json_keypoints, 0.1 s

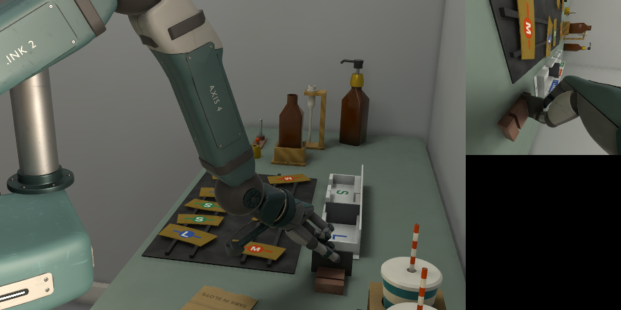R 7 633 43, 46 58 -67, -79 62 0, 0, tips 15 36 124, 16 54 126, 7 44 74. Base. Camera 721 95 526, -85 41 -33, 43 90 0
{"arm": {"points": [-49.3, 562.9, 122.5, 14.4, 626.9, 42.7, -1.3, 639.3, 42.6], "thumb": [15.0, 36.3, 124.3], "index": [16.2, 54.0, 126.2], "middle": [6.6, 43.8, 73.8]}, "base": [0.0, 0.0, 0.000]}

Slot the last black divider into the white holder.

{"arm": {"points": [-49.3, 563.1, 124.9, 14.4, 627.0, 45.1, -1.3, 639.4, 45.0], "thumb": [15.0, 39.6, 124.2], "index": [16.3, 50.1, 125.1], "middle": [6.6, 44.1, 73.3]}, "base": [0.1, 0.0, 0.000]}
